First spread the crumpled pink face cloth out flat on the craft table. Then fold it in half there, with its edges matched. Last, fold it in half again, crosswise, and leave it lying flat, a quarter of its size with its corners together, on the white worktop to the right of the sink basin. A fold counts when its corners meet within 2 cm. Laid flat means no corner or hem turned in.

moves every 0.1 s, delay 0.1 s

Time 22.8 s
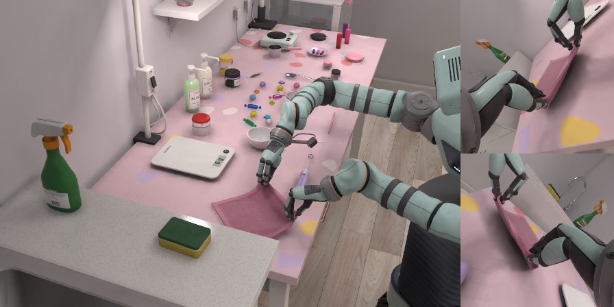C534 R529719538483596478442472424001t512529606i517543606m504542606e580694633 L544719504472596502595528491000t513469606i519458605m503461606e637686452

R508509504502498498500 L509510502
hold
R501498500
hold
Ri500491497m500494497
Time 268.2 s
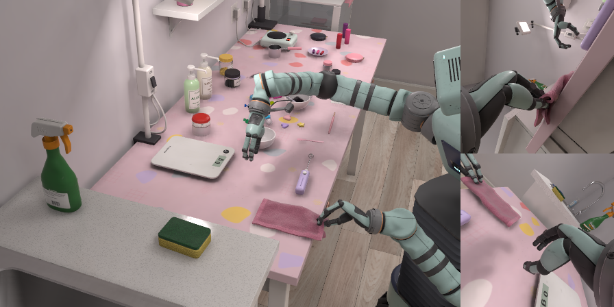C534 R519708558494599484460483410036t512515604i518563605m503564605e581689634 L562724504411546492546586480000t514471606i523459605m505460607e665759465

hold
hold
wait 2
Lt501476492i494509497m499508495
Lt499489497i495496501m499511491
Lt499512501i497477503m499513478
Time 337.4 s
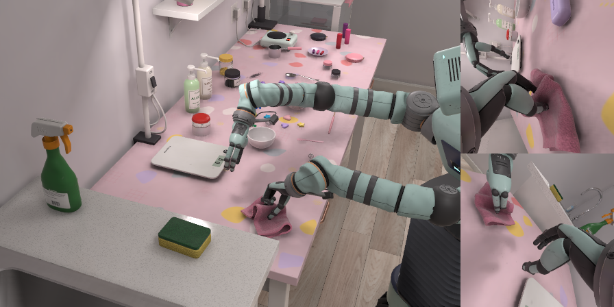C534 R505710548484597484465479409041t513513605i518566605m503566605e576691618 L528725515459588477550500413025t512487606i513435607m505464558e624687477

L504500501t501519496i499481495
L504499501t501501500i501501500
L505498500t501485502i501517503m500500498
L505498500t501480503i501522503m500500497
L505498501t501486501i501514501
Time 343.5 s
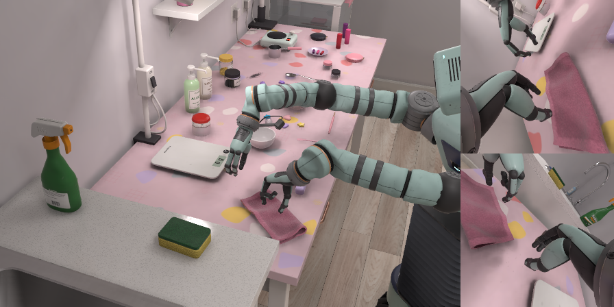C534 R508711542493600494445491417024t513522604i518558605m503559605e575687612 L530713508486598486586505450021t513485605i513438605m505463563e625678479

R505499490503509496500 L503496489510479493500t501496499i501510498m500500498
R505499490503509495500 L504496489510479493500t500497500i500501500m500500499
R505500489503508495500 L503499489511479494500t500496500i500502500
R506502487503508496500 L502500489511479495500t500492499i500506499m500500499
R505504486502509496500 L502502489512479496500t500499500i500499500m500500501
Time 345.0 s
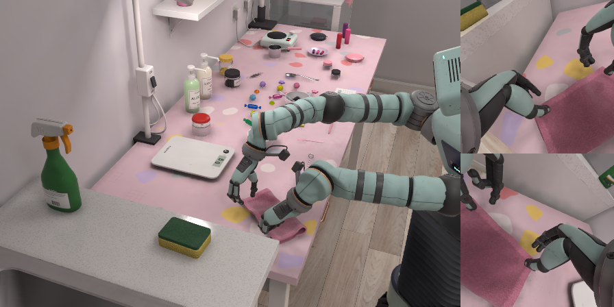C534 R514721524518598503416516448026t513520604i518558605m503559605e576685588 L529721495496592540587483547014t513480604i512442605m505463562e626678477

R503510500e500505496 L503510500
R503506501500500500500 L504506500
L504501500
hold
hold
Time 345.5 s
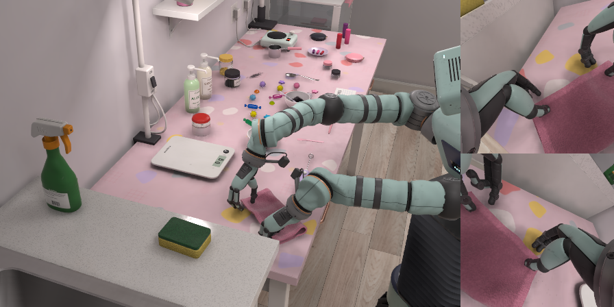C534 R514725523518598503416516448026t513520604i518558605m503559605e576686588 L529725494496592540586483548014t513480604i512442605m505463562e626680476

R502500500t500502500i500497500m500497500 Lt500497500i500503500
R502501500t500504500i500495500m500495500 L503499500t500495500i500505500
R503500501t500504500i500494500m500495500 Lt500495500i501506500
R504499502t500504500i500494500m500495500 L504498501t500496500i501506500
Rt500504500i500494500m500495500 L505498501t500496500i501506500
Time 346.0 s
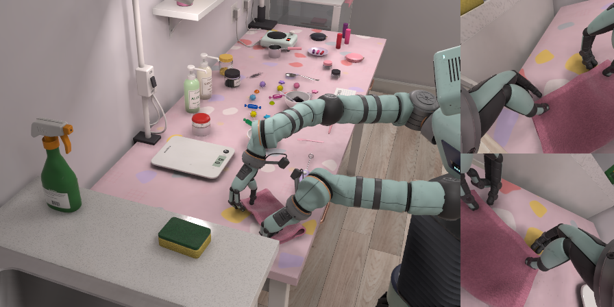C534 R514726523517598503416516448016t513524604i518552606m503553605e576687589 L529725495496592540586483548007t513475604i513448606m505463562e626680476

R503498501t500504500i500494500m500495500 L505498501t499496500i500506500
R504498501t500504500i500494500m500495500 Lt499496500i500506500
Rt500505500i500493500m500495500 L504499501t500495500i501506500
R504498501t500505500i500493499m500495500 Lt500494500i501508499
R504498502t500505500i500493498m500495500 L504498500t500494500i501507498
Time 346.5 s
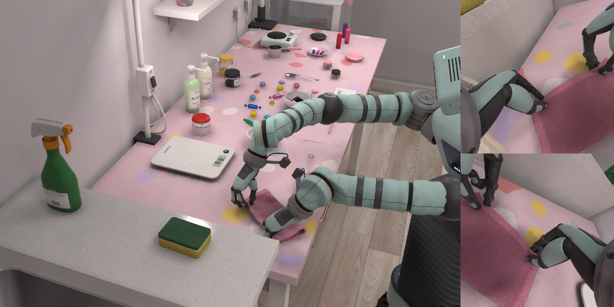C534 R515725524517598503416516448003t513529605i518544606m503546606e576687590 L530725495496592540586483548000t513470605i514455606m505463562e626679475

R503499502t500506500i500494498m500494500 L504498501t500493500i501507498
R503499501t500507499m500494499 L504499501t500492499
Rt500507498i499497499m500498499 Lt501492497
Rt501513496i499492497m501496497 Lt501487496i502512496m500500498
Rt501518494i498489496m501494497 Lt502482493i503517493m500500497
Rt502519493i498488495 Lt502481493i503517493
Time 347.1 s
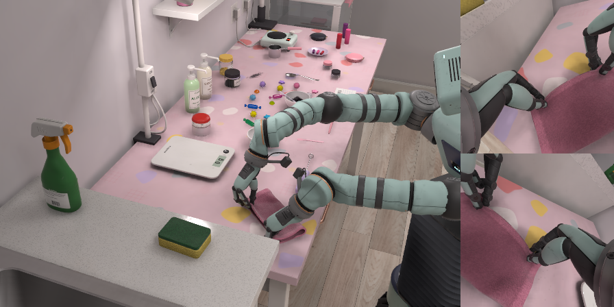C534 R515725524518598503416516448000t513530606i518542605m504542606e576687591 L530725495496592540586483548000t513469606i514456606m505463561e627679474

Rm500494497 Lm500500497
hold
Lm500500497
R502498501 L503498500
R504492502 L505492501m500500497
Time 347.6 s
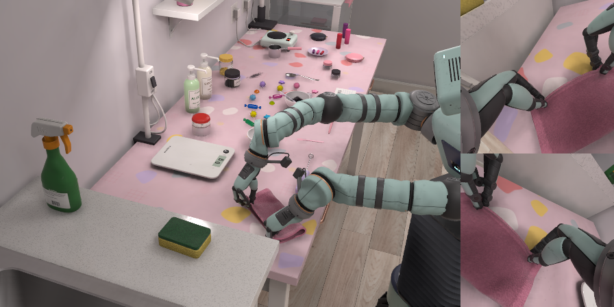C534 R515725524518598503416516448000t511530605i514542605m503541606e576687591 L530725495496592540586483548000t513468606i514457606m505463557e627679474

R507485502 L507485502
R511482503 L511482502m500500498
R514482504 L515483502m500499498
R514484504 L516485503
R513487504 L514487502
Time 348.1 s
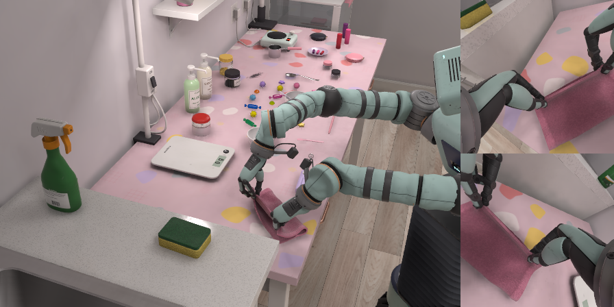C534 R520717526517598503416516448000t511530605i514542605m503541606e576683596 L536718497496592540586483548000t513468606i514457606m505462553e631671469

R509492502 L509491501
R504496501
hold
hold
R495503498 L499501499
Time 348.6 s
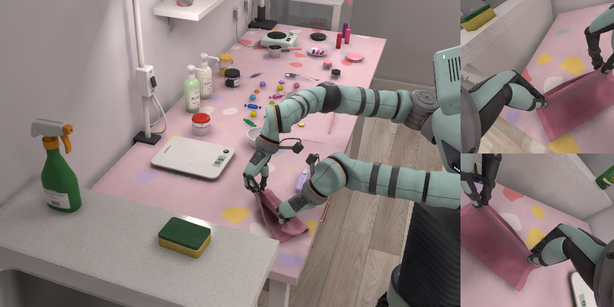C534 R522716526518598503416516448000t511530605i514542605m503541606e576682598 L537716497496592540586483548000t513468606i514457606m505462553e632669468

R489509496 L496503498
R488513495 L494507497
R489513496 L494508497
R493512499 L496507498
R497510500 L498506499
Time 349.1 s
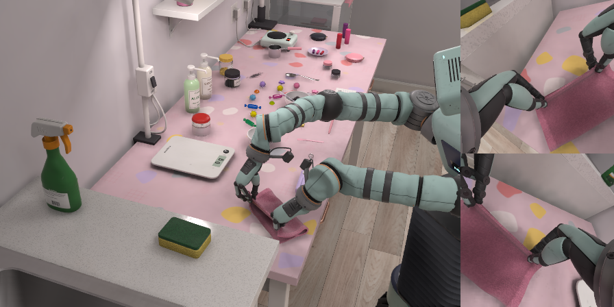C534 R516723524518598503416517448000t511530605i514542605m503541606e576686591 L534720496496591540586483548000t513468606i514457606m505462553e629674470

R500505500 L500503500
hold
hold
R501498501499500501500
R500498501499500502500t503513495i503494497m501499498
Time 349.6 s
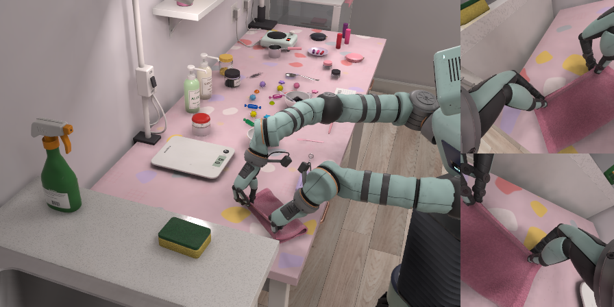C534 R515725524517598503416516448000t511530605i514542605m503541606e576687591 L533721496496592540586483548000t513468606i514457606m505462553e629675471

R501499500498500503500t502504498i503503500m501506499
R501499500498500503500t501497499i502511501m500511500
R501498500498500503500t500495500i500510500m500510500
R501497500498500503500t500494500i500509499
R501497500498500503500i500503499m500502500
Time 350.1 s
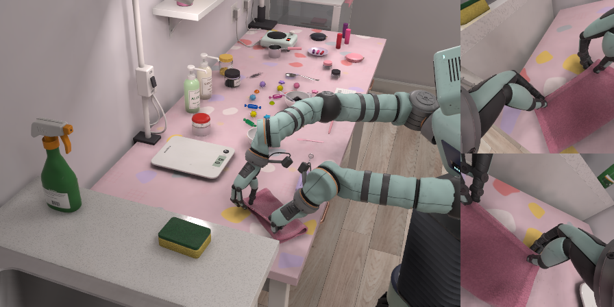C534 R514725523512599499415509447013t513527605i517552605m503552605e575688594 L533721496496592540586483548000t513468606i514457606m505462553e629675471

R501498500498500504500t500499500
R501499500498500503500
R501498500498500503500
Ri500499501
R502498500
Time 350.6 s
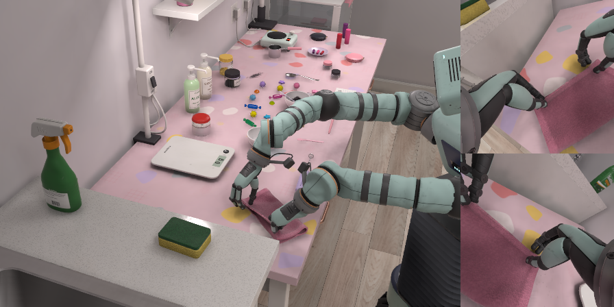C534 R513725523506600496415503447015t513526605i518553605m503553605e575688598 L533721496496592540586483548000t513468606i514457606m505462553e629675471

Ri500499500
hold
R502497500
R501492500e501496493 L502495499
R501486501 L502492499
R502483503500499501500 L502492498
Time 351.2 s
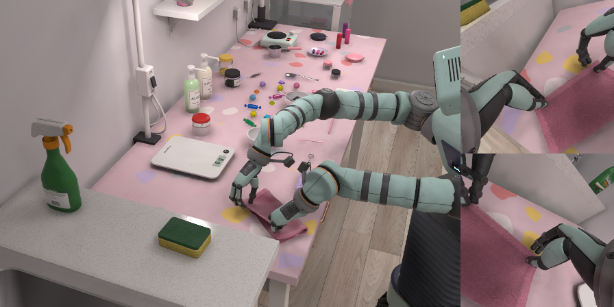C534 R513723523506600496415503447014t513526605i518552605m503553605e575687597 L533720495496592540586483548000t513468606i514457606m505462553e629675471

R502484505500497501500 L503494498
R500486507499496501500 L503495497
R500487509499495501500 L504497496
R500487509499495501500 L504498496
R500489508499495502500 L504497497
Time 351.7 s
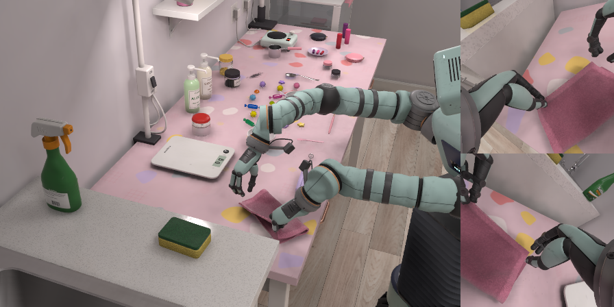C534 R513715527505600495419501441014t513526605i518552605m503553605e575684600 L533719494496592540586483548000t513468606i514457606m505462553e629674470

R501493504
hold
R502498500
hold
L502499501
L500500504
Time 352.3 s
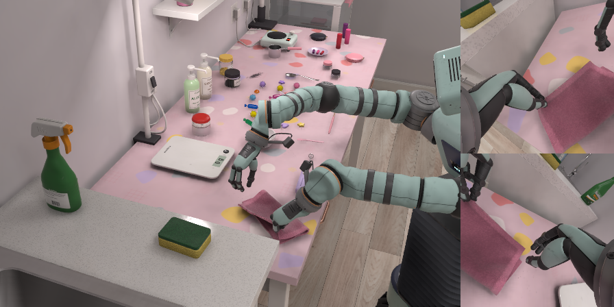C534 R512713528504600494421499439014t513526605i518552605m503553605e575684602 L534718493496592540586483548000t513468606i514457606m505462553e630674469

L499501507
L500505506
L500508502
L501506499
hold
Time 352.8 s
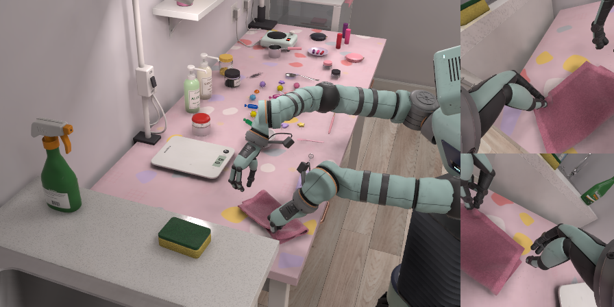C534 R512713528504600494421499439014t513526605i518552605m503553605e575684602 L532722495496592540586483548000t513468606i514457606m505462553e628676471

hold
hold
R501506488502502498500t500496500i500504500m500504500
R500514477503505495500
R501517476503505495500
R502516482503504497500
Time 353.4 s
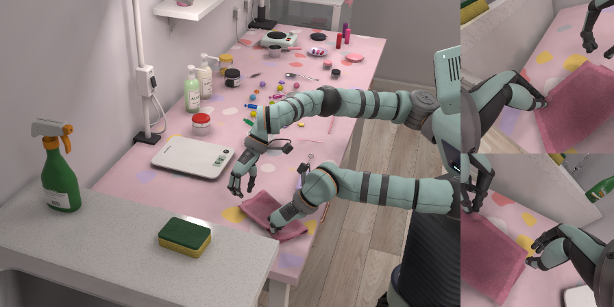C534 R512718522509600497418505442021t512523605i518556605m503556605e576685590 L532722495496592540586483548000t513468606i514457606m505462553e628676471

R502515490
R502513497
R502507500
hold
hold
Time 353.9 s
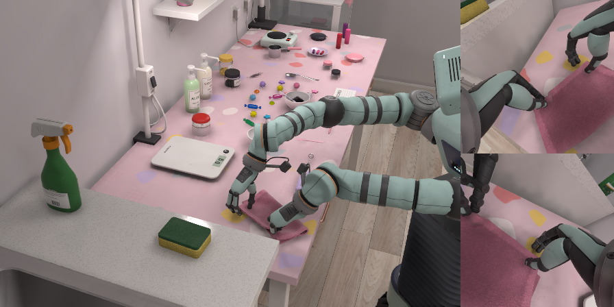C534 R512725518510599499417508445022t513522605i518556605m503557605e576688587 L532722495496592540586483548000t513468606i514457606m505462553e628676471

R503498501
hold
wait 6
Rt500506500i500496500m500495500
hold
Ri500495500m500495500
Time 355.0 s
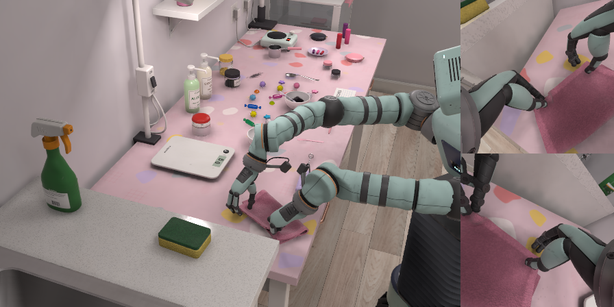C534 R512725518510599498417508445020t513523605i518555605m503556605e576688587 L532722495496592540586483548000t513468606i514457606m505462553e628676471

Rt500505500i500495500m500495500
Rt500505500i500495500m500495500
Rt500505500i500495500m500495500
Rt500505500i500495500m500495500
Rt500505500i500495500m500495500
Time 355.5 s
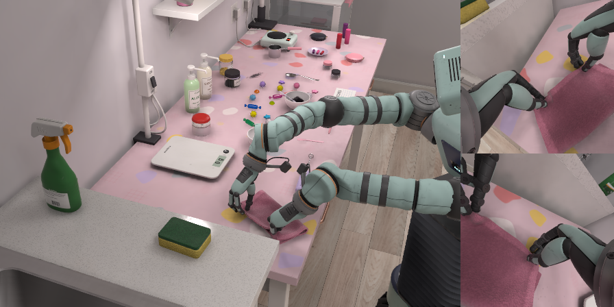C534 R512725518510599498417508445003t513531605i518547605m503547605e576688587 L532722495496592540586483548000t513468606i514457606m505462553e628676471

Rt500506500i500494500m500495500
Rt500507500i500494499m500494500
Rt500508499
Rt501511497i499494498m500496498
Rt501517494i499491496m501493496
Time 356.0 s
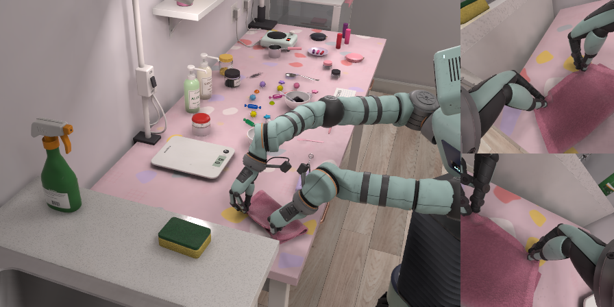C534 R512725518510599498417508445000t513535606i518542605m503542607e576688587 L532722495496592540586483548000t513468606i514457606m505462553e628676471

Rt502520493i499488495m501492496
hold
R503498502
R504498502
R504498502
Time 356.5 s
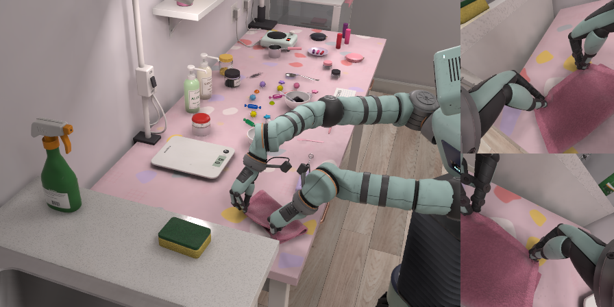C534 R513725518510599499417508445000t511537605i516542605m504538605e576688588 L532722495496592540586483548000t513468606i514457606m505462553e628676471

hold
R504499501
R504499501
R503498502
R503498501
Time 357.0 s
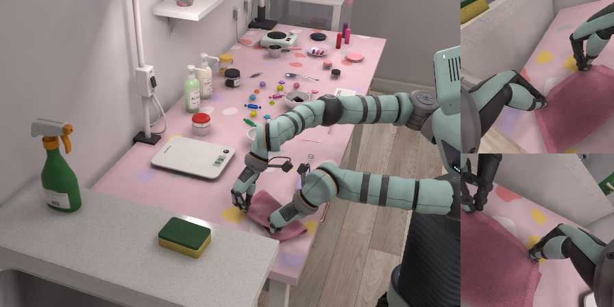C534 R513725519510599498417508445000t511537605i516542605m504538605e576688589 L532722495496592540586483548000t513468606i514457606m505462553e628676471

hold
hold
R504491503 L503494501
R506484505 L504490501
R507481506 L505488501
R508482506 L506488501
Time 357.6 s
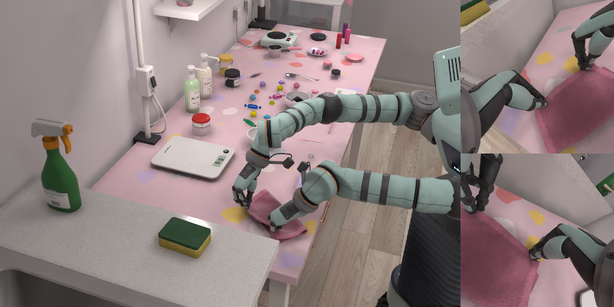C534 R514721520510599498417508445000t511537605i516542605m504538605e576686592 L533719495496592540586483548000t513468606i514457606m505462553e629674471

R509484507 L507487502e502495501
R511485508 L508487503e502493501
R511485509e500492508 L509487503
R511487507 L509487503
R508491504t501502499i501500500m500504500 L506491502
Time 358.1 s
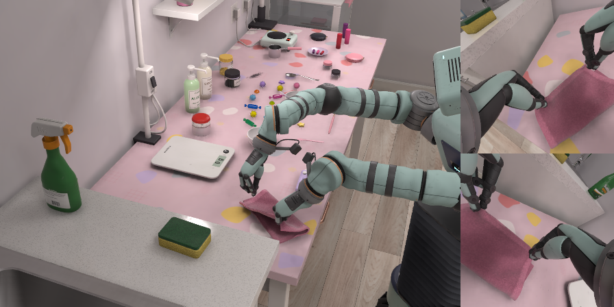C534 R519713524510599498417507445000t511537605i516542605m504538605e576681599 L536713497496592540586483548000t513468606i514457606m505462553e632668469

Rt501500499
hold
Rt501502499
Rt501503499i500499500
Rt501504499i500498499
